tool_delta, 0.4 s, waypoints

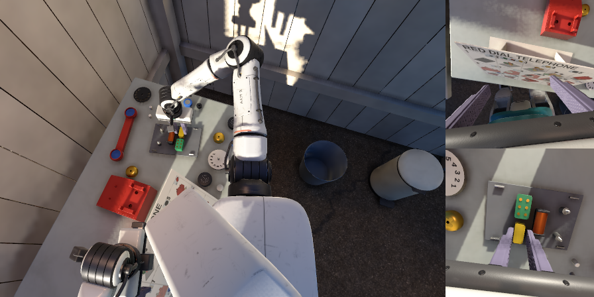R -189 1015 473, 0 100 0, -99 0 12, 28. L -201 740 -21, 0 100 0, 3 0 100, 128. Base. Camera 1058, -1 93 36, 100 1 0

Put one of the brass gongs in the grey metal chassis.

R551548464500500507538 L500500500 B500500500
